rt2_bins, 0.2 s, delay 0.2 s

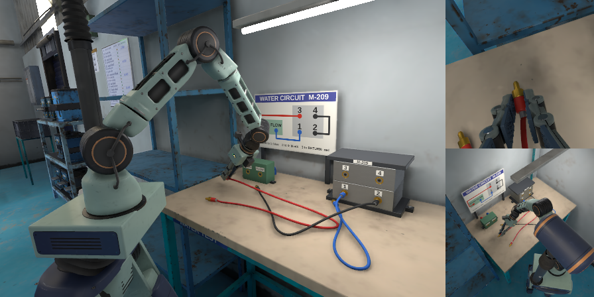R 266 463 78, -50 47 -73, 69 73 0, 15. Camera 382 -559 426, -12 97 -22, 99 11 -6

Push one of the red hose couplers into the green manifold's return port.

0 130 134 133 125 127 100 254
